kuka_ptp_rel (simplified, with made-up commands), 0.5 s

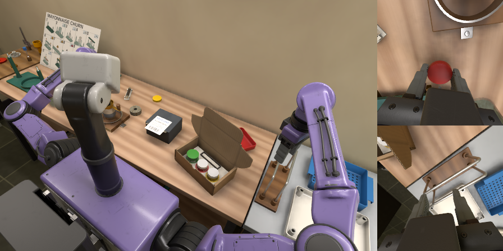R joints 162 54 44 93 -3 -135 8, 440 -342 204, 0 0 -100, 94 -35 0, 49. L joints 149 93 52 100 -31 -145 -38, 402 523 41, 0 0 -100, -97 23 0, 47. Torso joints 575. Base. Camera -111 -313 721, 63 37 -69, 56 -83 6

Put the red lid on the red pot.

R: PTP_REL {A1 0.06, A2 -0.04, A3 0.00, A4 0.04, A5 0.05, A6 -0.01, A7 0.06}
L: PTP_REL {A1 -2.84, A2 -18.23, A3 -0.15, A4 -1.01, A5 4.60, A6 13.46, A7 3.49}
L: GRIP(44.1)
